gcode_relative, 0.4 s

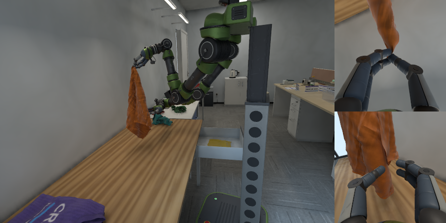R 642 44 1024, 31 95 -7, 95 -31 -1, 23, tips 0 -20 144, 12 21 146, -12 20 146. L 625 148 1388, 79 15 -59, 6 95 32, 0, tips 0 3 145, 12 -6 146, -12 -5 146. Base. Camera -142 1185 1411, 45 -85 -27, -89 -45 -6

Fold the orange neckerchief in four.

T1 G91 G1 X4.2 Y24.2 Z-0.3 A0.0 B0.1 C-0.3 S29.2
T1 M100 (thumb) 0.0 -3.5 0.6
T1 M100 (index) 0.0 2.5 1.1
T1 M100 (middle) 0.0 2.5 1.1
T2 G91 G1 X0.4 Y0.0 Z-0.2
